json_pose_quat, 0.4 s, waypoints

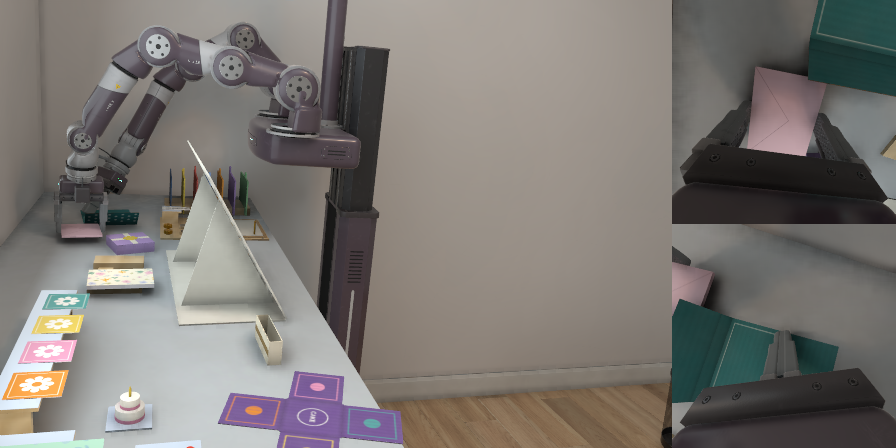R 570 -44 839, 46 37 -81, 62 -78 0, 0. L 555 150 848, 5 -13 -99, -97 -23 -2, 87. Base. Camera 276 1663 1278, -22 -94 -25, -98 20 9
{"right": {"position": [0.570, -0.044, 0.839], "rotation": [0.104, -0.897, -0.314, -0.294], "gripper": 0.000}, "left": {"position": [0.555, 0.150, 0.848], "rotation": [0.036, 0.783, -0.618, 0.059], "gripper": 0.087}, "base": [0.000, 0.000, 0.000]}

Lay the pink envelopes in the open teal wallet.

{"right": {"position": [0.569, -0.044, 0.835], "rotation": [0.104, -0.897, -0.314, -0.292]}, "left": {"position": [0.556, 0.151, 0.846], "gripper": 0.082}}
